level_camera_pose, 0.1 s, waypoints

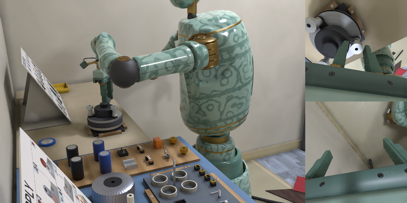R 232 576 1899, 2 100 1, 0 1 -100, 110. L -190 400 1231, 0 100 -1, 38 1 92, 33. Base. Camera 1328, -1 32 95, 100 3 0
R558644725502600501500501400110 L453600558500600499538501592033 B500500500

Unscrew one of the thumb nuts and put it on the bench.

L453600558500600499563500578033 B500500499
